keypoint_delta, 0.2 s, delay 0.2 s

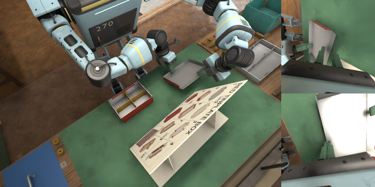R 98 704 540, 36 90 -25, 54 -42 -73, 0. L 230 656 473, -40 87 30, 53 49 -70, 22. Base. Camera 725, -8 86 50, 100 10 0

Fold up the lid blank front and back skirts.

R500499500487511517513491482 L499502501488489515511511485 B500500500
